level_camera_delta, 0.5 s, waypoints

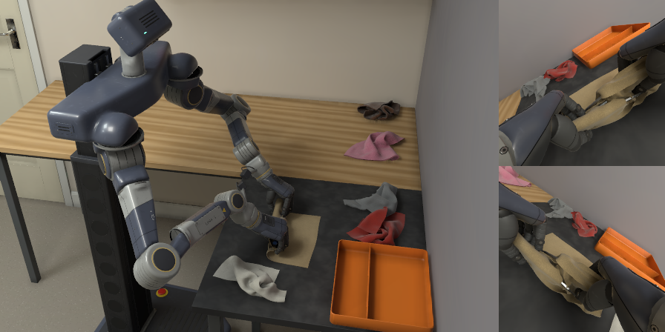R 65 1110 1311, 9 98 20, 100 -9 -2, 0, tips 16 42 122, 22 53 126, 3 48 125, -12 51 120, -28 49 109. L 87 1110 1442, 3 97 -22, -95 9 29, 7, tips 16 -27 125, 28 -53 126, 5 -44 124, -12 -47 122, -28 -49 110. Base. Camera 1129, -1 54 84, 100 1 0

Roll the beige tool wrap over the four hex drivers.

R500500499500500500531t499473504i501523502m500527503r499531503l497530503 L500500500500501500524t499513501i495480502m499468504r498465502l497471502 B500500500
